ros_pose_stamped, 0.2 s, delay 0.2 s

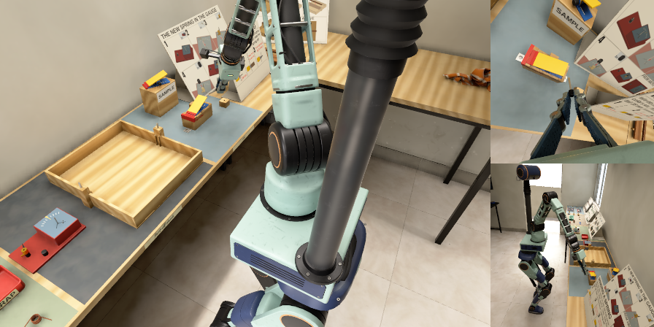R 483 -406 137, 45 -30 -84, 53 -67 52, 10. Base. Camera -118 492 732, 36 -65 -67, -87 -48 0
pose: {position: {x: 0.4825, y: -0.4059, z: 0.1372}, orientation: {x: 0.899, y: 0.336, z: 0.163, w: 0.230}}
gripper: {position: 0.0103}
base: {forward: 0.0000, left: 0.0000, turn_left: 0.000}

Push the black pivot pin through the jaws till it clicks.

pose: {position: {x: 0.4692, y: -0.3783, z: 0.1334}, orientation: {x: 0.925, y: 0.185, z: 0.302, w: 0.141}}
gripper: {position: 0.0067}
base: {forward: 0.0000, left: 0.0001, turn_left: 0.000}
